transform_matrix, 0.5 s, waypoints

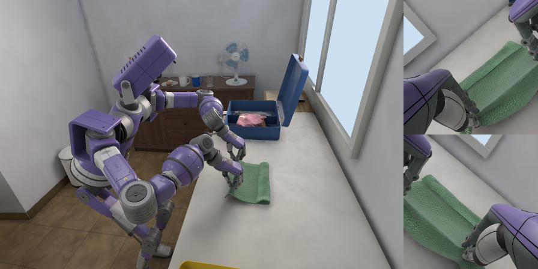R 543 -96 58, 3 0 -100, 99 15 3, 0, tips 15 39 125, 23 53 127, 5 51 126, -13 47 122. L 539 70 57, 2 0 -100, -99 12 -2, 1, tips 15 -37 126, 22 -52 126, 3 -53 126, -13 -47 122. Base. Camera 631 -801 690, -24 84 -49, 97 23 -7
right matrix: -0.154 0.988 0.028 0.543 0.988 0.154 -0.003 -0.096 -0.007 0.027 -1.000 0.058; gripper: 0.000; thumb: 0.015 0.039 0.125; index: 0.023 0.053 0.127; middle: 0.005 0.051 0.126; ring: -0.013 0.047 0.122
left matrix: -0.122 -0.992 0.024 0.539 -0.993 0.122 0.000 0.070 -0.003 -0.024 -1.000 0.057; gripper: 0.001; thumb: 0.015 -0.037 0.126; index: 0.022 -0.052 0.126; middle: 0.003 -0.053 0.126; ring: -0.013 -0.047 0.122
base: 0.000 0.000 0.000

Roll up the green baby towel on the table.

right matrix: -0.154 0.988 0.031 0.544 0.988 0.155 0.000 -0.096 -0.005 0.030 -1.000 0.063; thumb: 0.020 0.077 0.104; index: 0.019 0.028 0.115; middle: 0.005 0.040 0.120
left matrix: -0.123 -0.992 0.029 0.541 -0.992 0.123 0.003 0.071 -0.007 -0.029 -1.000 0.062; gripper: 0.000; thumb: 0.020 -0.077 0.105; index: 0.018 -0.027 0.114; middle: 0.005 -0.042 0.120; ring: -0.012 -0.047 0.122
